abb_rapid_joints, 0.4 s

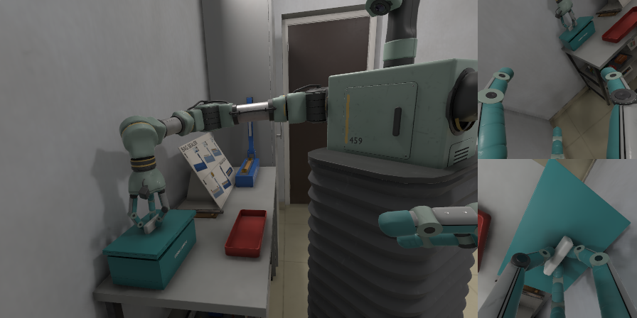R joints 86 42 -90 77 -126 105 -136, 578 -307 975, 0 -1 -100, 74 -68 0, 21, tips 0 -13 148, 17 13 147, -18 12 147. L joints 7 54 15 131 -108 79 -137, 427 251 1112, 53 -73 -43, -83 -55 -10, 142, tips 0 82 147, 71 -41 147, -71 -41 147. Torso joints 424. Base. Camera 656 328 1279, -47 -85 -24, -86 50 -6
T_ROB_R: MoveAbsJ [86.3,42.4,-90.1,77.3,-125.6,105.3,-135.6], vmax, fine, tool0;
T_ROB_R: g_MoveTo 21.2;
T_ROB_R: Set_thumb [0.0,-13.2,147.8];
T_ROB_R: Set_index [16.7,13.1,147.3];
T_ROB_R: Set_middle [-17.7,12.0,147.4];
T_ROB_L: MoveAbsJ [7.0,54.5,15.0,131.0,-107.9,78.9,-137.1], vmax, fine, tool0;
T_ROB_L: g_MoveTo 142.1;
T_ROB_L: Set_thumb [0.0,82.0,146.6];
T_ROB_L: Set_index [71.1,-41.0,146.5];
T_ROB_L: Set_middle [-71.1,-41.0,146.5];
Set_torso [423.7];
Set_base [0.0,0.0,0.0];

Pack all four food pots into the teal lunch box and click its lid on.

T_ROB_R: MoveAbsJ [86.0,42.7,-89.8,77.9,-125.9,104.7,-135.0], vmax, fine, tool0;
T_ROB_R: g_MoveTo 5.5;
T_ROB_R: Set_thumb [0.0,6.8,137.4];
T_ROB_R: Set_index [14.1,-1.2,143.0];
T_ROB_R: Set_middle [-13.2,-0.9,143.0];
T_ROB_L: MoveAbsJ [7.0,54.5,14.9,131.0,-107.9,78.9,-137.1], vmax, fine, tool0;
Set_base [0.1,0.2,0.0];
